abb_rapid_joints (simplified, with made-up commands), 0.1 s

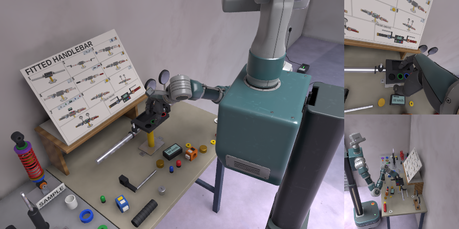R joints 19 40 -33 136 9 -102 84, 461 -155 228, 21 19 -96, 80 -60 6, 49, tips 15 15 124, 24 79 125, 6 79 125, -10 40 66, -22 39 60. Torso joints 770. Base. Camera -35 569 924, 39 -68 -62, -88 -47 -3
MoveAbsJ [19.3,39.8,-32.8,135.5,8.7,-102.5,84.5], v10, fine, tool0;
g_MoveTo 49.0;
Set_thumb [14.9,14.7,124.1];
Set_index [23.6,78.7,125.4];
Set_middle [6.5,78.5,125.0];
Set_ring [-10.1,40.2,65.8];
Set_little [-21.6,38.7,59.8];
Set_torso [769.8];
Set_base [0.0,0.0,0.0];

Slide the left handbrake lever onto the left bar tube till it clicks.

MoveAbsJ [15.9,37.2,-33.4,137.1,12.6,-92.8,84.4], v400, fine, tool0;
g_MoveTo 49.4;
Set_thumb [15.0,14.4,124.1];
Set_index [23.6,79.2,125.4];
Set_middle [6.5,78.6,125.0];
Set_ring [-10.2,40.3,65.8];
Set_little [-21.4,38.6,59.9];
Set_torso [768.6];
Set_base [0.1,-0.1,0.0];
